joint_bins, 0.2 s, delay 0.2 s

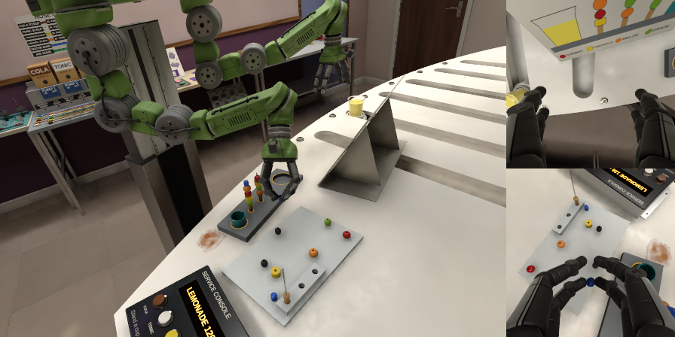R joints -28 -6 65 46 97 133 -52, 531 -106 126, 21 -49 -84, -93 -38 -1, 9, tips 19 -12 147, 18 13 146, -18 13 147, -18 -14 146. L joints 34 -6 94 30 74 -164 114, 447 442 241, 0 0 -100, -28 -96 0, 126, tips 18 74 147, 18 -74 147, -18 -74 147, -18 74 147. Torso joints 833. Base. Camera 881 -604 595, -55 65 -52, 80 58 -14

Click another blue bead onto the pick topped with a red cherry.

118 104 157 124 106 156 122 19 128 128 128 128 128 128 128 128 128 128 129 128 128 128 128 128 128 128 128 255 128 128 128 128 128 128 128 128 128 128 128 128 128 128 128 128
